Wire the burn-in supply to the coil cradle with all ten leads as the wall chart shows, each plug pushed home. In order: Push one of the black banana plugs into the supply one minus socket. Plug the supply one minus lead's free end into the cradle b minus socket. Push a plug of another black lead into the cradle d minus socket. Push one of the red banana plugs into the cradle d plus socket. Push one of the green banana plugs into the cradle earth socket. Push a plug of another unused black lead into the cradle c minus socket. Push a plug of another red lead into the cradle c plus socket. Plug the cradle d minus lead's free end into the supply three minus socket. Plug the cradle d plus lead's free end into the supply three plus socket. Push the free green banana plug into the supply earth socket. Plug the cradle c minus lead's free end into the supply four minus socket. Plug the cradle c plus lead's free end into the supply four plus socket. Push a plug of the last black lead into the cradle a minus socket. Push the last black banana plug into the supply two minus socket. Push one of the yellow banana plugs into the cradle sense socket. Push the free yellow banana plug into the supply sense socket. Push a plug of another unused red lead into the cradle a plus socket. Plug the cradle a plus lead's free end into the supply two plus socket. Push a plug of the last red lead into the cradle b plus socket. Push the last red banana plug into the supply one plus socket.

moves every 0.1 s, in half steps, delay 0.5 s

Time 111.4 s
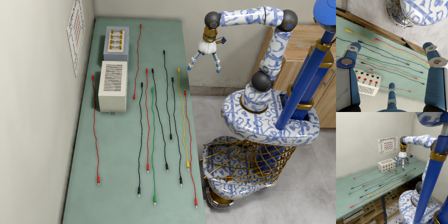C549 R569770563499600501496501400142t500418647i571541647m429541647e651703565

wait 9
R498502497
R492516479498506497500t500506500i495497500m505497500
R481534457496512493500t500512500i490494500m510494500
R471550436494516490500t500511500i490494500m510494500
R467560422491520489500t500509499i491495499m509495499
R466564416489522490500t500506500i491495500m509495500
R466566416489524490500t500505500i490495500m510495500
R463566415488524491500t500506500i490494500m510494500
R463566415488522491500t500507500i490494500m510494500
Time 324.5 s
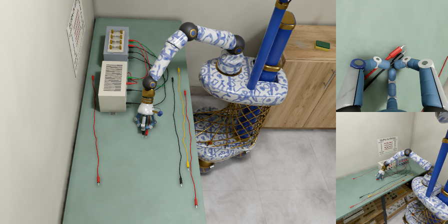C549 R499848514493585448408474470011t500487632i512507632m489507632e549751599

Ri496497500m500500499
Ri495497500m500500499
hold
Ri495498500
Ri499500499m502500499
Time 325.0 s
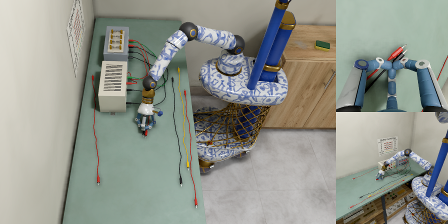C549 R499848514493585447408474470000t500492633i507504633m493504634e548751599

Rt500503499i496498497m505498497
Rt500504498i495498496m506497496
hold
hold
R500492500t500504497i492496494m508496494
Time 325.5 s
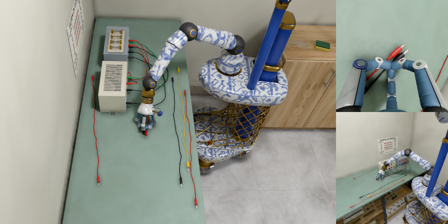C549 R499848514493585447408474470000t500490632i504502633m492504633e548751599

R501478502t500506496i490495493m509495493
R500462504
R502452511m509496493
R501442513i490495493m510496493
R501442513
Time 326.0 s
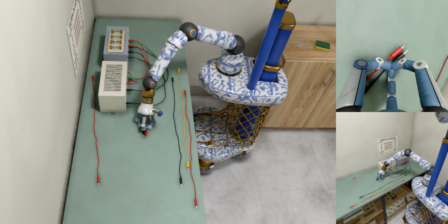C549 R499848514493585448408474470000t500491632i505503632m493503633e548751599

R501462509500500500500t500504498i492496495m508497495
Rt500500499i497498498m503500498
R500498500t500500499
Ri498498498m502499498
R504498500t500501500i498499498m502499498
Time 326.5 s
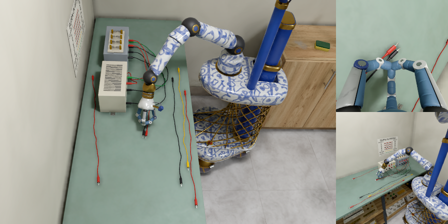C549 R500838515492585447408473470000t500492632i504502632m493502632e551744602

R515498493492506495500t500494505i506504504m495504504
R526496489485512490500t500477513i523513512m479513511
R532496488481514488500t500467513i534520513m469519513
R536496486480514486500t500472508i529517509m472516509
R536496486480514486500
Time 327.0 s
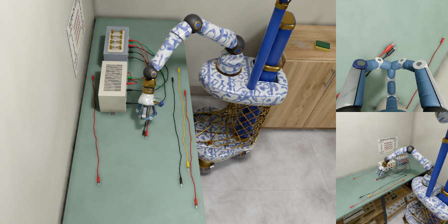C549 R500833517492585447408473470000t500490632i505502632m492503633e553741603

R532496488482512490500m493504501
R519496493490508495500t500499499m498502500
R508498498t500499500i500501500m500501500
R502500499499500498500
hold
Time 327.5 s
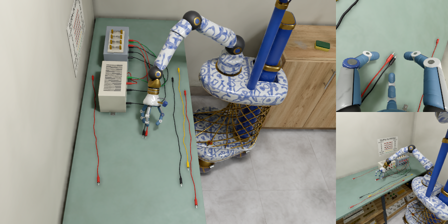C549 R507832513494577437404479484069t500457646i537521646m463521646e552740608

R498502501
R498520501
R497536502
R498538501
R498528501
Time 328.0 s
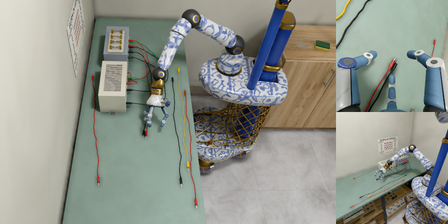C549 R511831512493573432402482490077t500454647i540523646m459523647e551740612

R500522500
R500520500
R501512502
R501506502499500498500
hold
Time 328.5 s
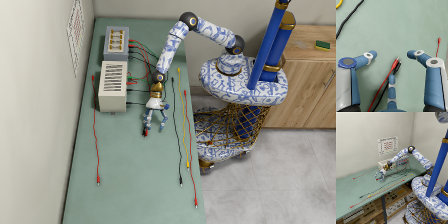C549 R510838512494573432402482490077t500454647i540523646m459523647e548744612

Rm496499501
hold
R503504498m495499501
R508508498m494499501
R523512500500498500500
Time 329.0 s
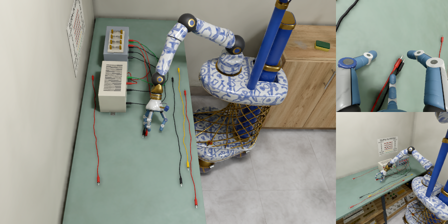C549 R510841512494573432402482490076t500454647i540523646m463524646e547747612

R547512500m493497501
R559508502m492497501
R560506503500498496500
R546496503m490495502
R526480501500498496500m489494502
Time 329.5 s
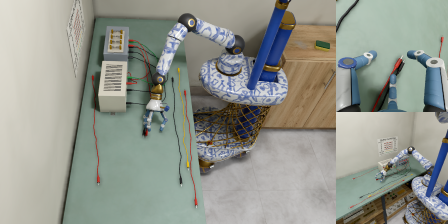C549 R512841512493573432402481490076t500454647i540523646m464527646e547746612

R509464499m488491501
R503456501m493493500
R500460500m502499499
R500478500m506503499
Rm506504499
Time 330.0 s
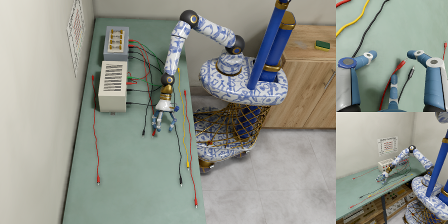C549 R523840513494573432402481489077t500454647i540523646m462527647e549743614

R500500500
Rm502501500
R488502500504496502500t500505497i496497498m504498499
R461504505509490507500t500510492i491495491m509495492
R434506507515482510500t500512488i489494488m510494489
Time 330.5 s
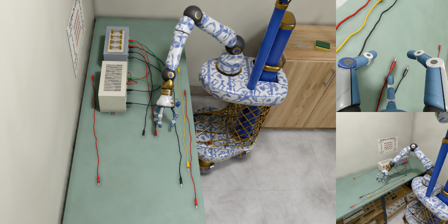C549 R524832513495573432402483488078t500454647i540523646m458523647e553737615

R416510508520476514500t500512489i490494489m511494488
R412510509521476515500t500509494i491494494m510494493
R421508508518480515500i491495498m509495497
R445506505513486513500
R473502502t500502500i495497500m505497500
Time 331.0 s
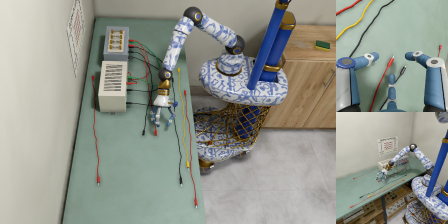C549 R518833514496576435404480483062t500461641i533519641m466520642e553737613

Rt500505500i496497500m505497500
Rt500507500
hold
Rt500501499i499500499
Rt500501498i496498498m504498498
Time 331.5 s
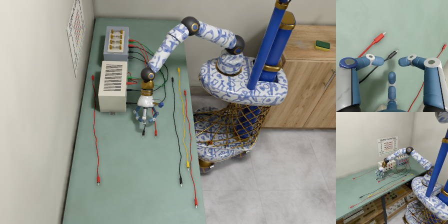C549 R499836516498585447411474462033t500473633i520511633m480512633e550746603

Rt500500499i499500499m501499499
Rt500502499i497498498m503498498
Rt500501501i501501501m498501501
Rt500501501
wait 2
R500522488t500505500i497498500m504498500
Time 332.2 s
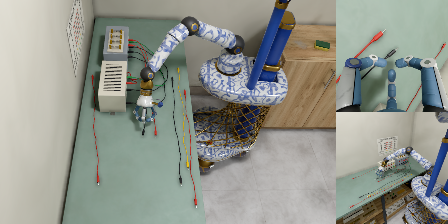C549 R499836516497585447411473463020t500480632i515508631m486508631e550745603

R498544478t500502499i498498499m503499499
R497548476t500502500i498499500m502499500
R497540483503500501500i499499499m501499499
R500534488t500503499i496498498m504498498
R499528491t500500499i499500500m501500500
R500514496t500502499i497499499m503498499
Rt500500501i501501501m499500501
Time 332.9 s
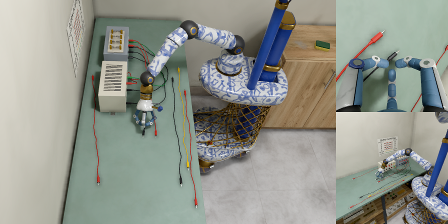C549 R499842513497585447411474462017t500483632i514508632m486508632e549749601

R500506500t500501500i499499500m501499500
Rt500502500i497498499m502498499
Rt500502499
Rm502498499
hold
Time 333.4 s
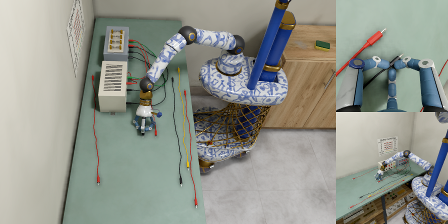C549 R499848510497585448411474462012t500485631i512507631m489507631e548755597

hold
R500504500
R500500500
R500492500
R500478500t500503499i498499501m502499499
R500462504i498499499
R500450512t500502500i499499500
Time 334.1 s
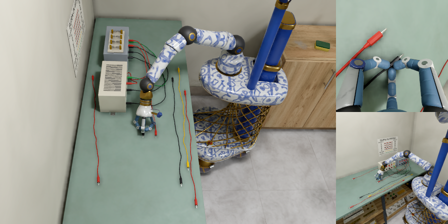C549 R499848510497585448411474462008t500486631i510506630m491505630e548755597

R502442515i499499500m502498499
R501442513
R501464509t500503499i498499500m503497498
R499486503t500502499i499500500m502497498
Rt500503498i498499499m503497497
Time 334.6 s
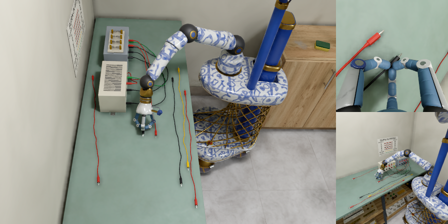C549 R499842511497585448411474462006t500487631i508505630m491506631e549752597

Rt500504498i498499499m504496497
R502498503499502498500t500505497i497499498m505495496
R506488522497512499500
R511472542498524501500
R517460560498532501500t500504498i499499500m504497498
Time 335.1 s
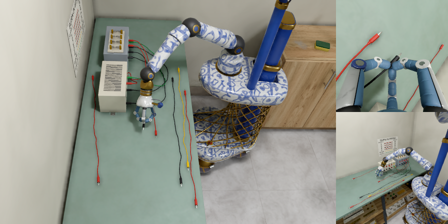C549 R499833513497585448411474462005t500488632i507504630m491506631e551745600

R521458567497536499500m503497498
R518460573497538499500m504496498
R517464574498538501500t500505497i497499499m505495496
R515466575498538501500i497499498m506495496
R513468576498538501500t500506496i496498497m507494494
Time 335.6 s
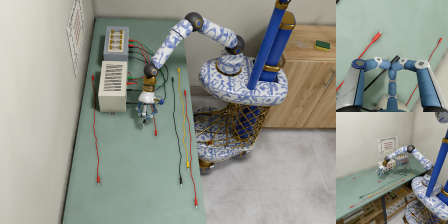C549 R501828521489584447407473477003t500488632i506503629m492506631e556735606

R511470577498536501500i495498497
R510474578498536501500t500507496m508493494
R508482579498538501500i495498497
R505488581499538503500
R500496582499538503500
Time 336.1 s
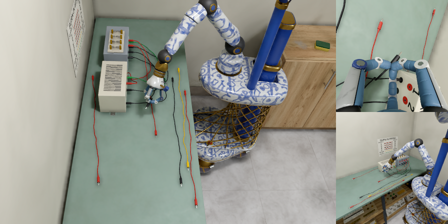C549 R505819539471582451404472508002t500489632i505503630m493507632e569721614

R496504582499538503500
R493510581499538503500
R487514580499538503500
R473520572499538503500
R458528562499538503500
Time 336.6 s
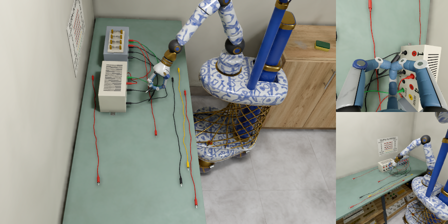C549 R506813562453580463415470544002t500489633i505502630m493507632e587709618

R443534546502538503500
R434538530502538503500
R438540517502532503500
R447544513502524503500
R463548508502514503500
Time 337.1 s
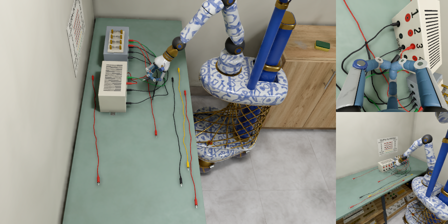C549 R500818582441578480436470571002t500490633i505502630m493507632e589709615

R478554502
R487554498
R493548500
R497530499i496498497m507493494
Rt500505497i497499498m506494495
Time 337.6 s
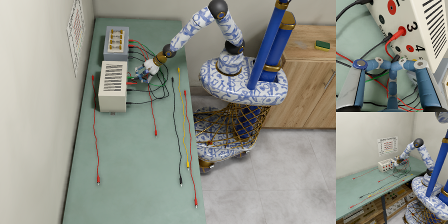C549 R486827588436577495456469584002t500490633i505502630m493507632e580717601

hold
hold
R493500500499510505500
R486498499499518510500
R483498499500514507500
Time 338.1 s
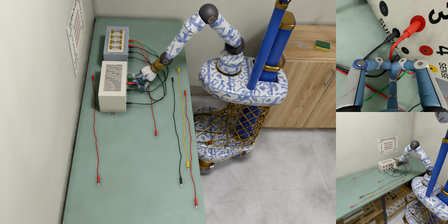C549 R484839588436577496457468584002t500490633i505502630m493507632e570724600

R486500499t500506496i495498497m507493494
R491500501i497499498m506494495
Rt500505497
Ri496498498
Ri497499498
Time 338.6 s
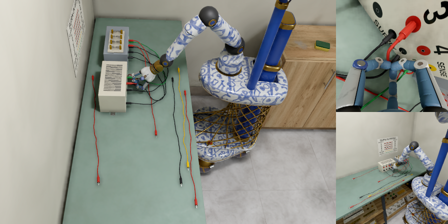C549 R482838588433574501464467587002t500490633i505502630m493507633e570725597

R498500501501500502500t500507495i494497496m508492493
R498502504501496513500t500512492i489494491m514489488
R498502504502492527500t500515489i485492487m518487483
R498500504501490532500
R496500500499490533500
R491502501498492524500t500516488i485492486
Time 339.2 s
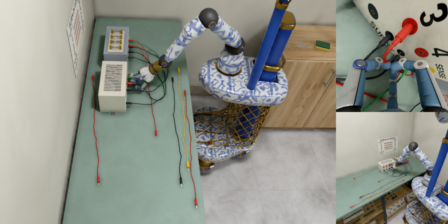C549 R480838588432574501466467588002t500489633i505502630m493507633e570726595

R487500498499494517500m518486482
R485500498
R481498500
R477498500
R474498499
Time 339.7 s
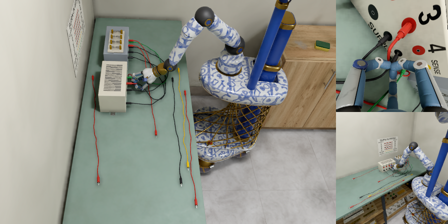C549 R480838589418558497468459585001t500490633i504502630m493507633e565728600

R479500501
hold
hold
hold
R497500502t500514489i488493489m517487484
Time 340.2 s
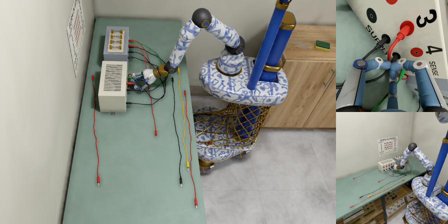C549 R478838588415552495469457585001t500490633i504502630m493507633e562731600

R507500503t500506494i496498496m508492492
R508500502t500496498i508505501m496499498
Rt500492500i512508503m490502500
Rt500491501m489503501
R501500502m491503502
Rt500496500i503502501m494502501
Rt500498500
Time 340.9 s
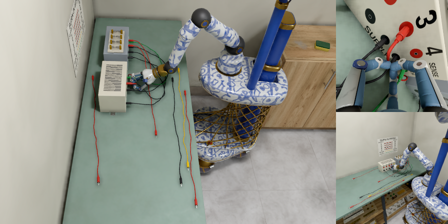C549 R478838588414551495469457585001t500489633i504501630m494508632e562731600

hold
hold
R514482501500500493500
R531464500501500483500t500500501m500500501
R546450498502500476500
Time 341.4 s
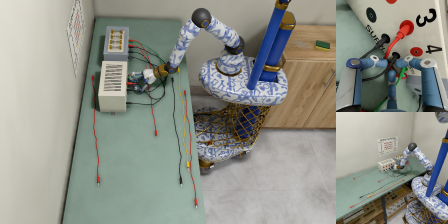C549 R478838588414551495469457585022t500480632i516509633m483510632e562731601

R550448491501498474500t500501500m502499500
R544452476501486478500
R531458463501472486500t500501499
R523466456501464490500
R521472453502462492500t500501500
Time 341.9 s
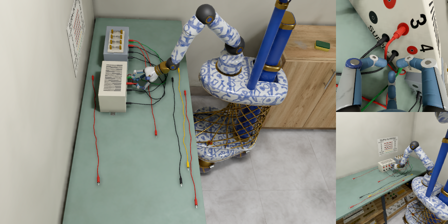C549 R483833589419558495466459585025t500479633i516509633m481510633e567726602

R520480448502462492500
R520488444500462493500
R517498443501462495500
R517508443501462495500
R516514441503460493500
